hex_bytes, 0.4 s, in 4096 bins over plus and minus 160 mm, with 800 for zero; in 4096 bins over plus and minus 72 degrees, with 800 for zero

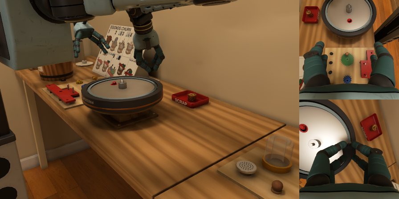R -1 215 894, 14 93 34, 97 -19 12, 10, tips 20 -13 130, 19 13 130, -19 12 130, -19 -12 131. L -245 195 1091, 39 74 -54, -81 0 -58, 112, tips 19 66 131, 19 -66 131, -19 -66 131, -19 66 131. Base. Camera 1202, -1 36 93, 100 2 0

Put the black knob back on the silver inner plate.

8B057C7BD8D87156CEFFE7F48047FC80D80A7F780D8037F580D80B7F7800800800800800800000800800800800800800800800800800800800800800800
